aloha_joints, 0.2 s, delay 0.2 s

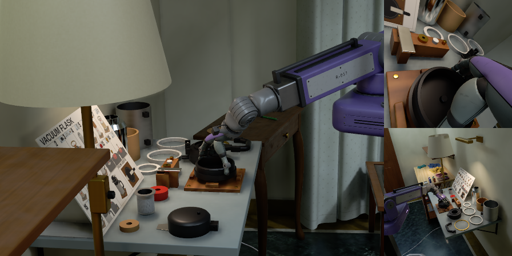R joints -58 77 48 -41 -73 95, 443 411 55, 6 3 -100, 90 -43 4, 93, tips 16 -20 118, 21 112 114, 4 112 119, -13 109 117, -29 103 97. Torso joints 706. Base. Camera -424 1931 694, 50 -82 -28, -86 -52 -4
[-1.012, 1.351, 0.048, -0.710, -1.280, 1.659, 1.00, 0.016, -0.020, 0.118, 0.021, 0.112, 0.114, 0.004, 0.112, 0.119, -0.013, 0.109, 0.117, -0.029, 0.103, 0.097, 0.706, 0.000, 0.000, 0.000]

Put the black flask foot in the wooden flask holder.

[-1.015, 1.322, 0.051, -0.717, -1.262, 1.683, 1.00, 0.013, -0.008, 0.121, 0.020, 0.100, 0.118, 0.004, 0.105, 0.121, -0.012, 0.104, 0.119, -0.029, 0.103, 0.097, 0.706, 0.000, 0.000, 0.000]
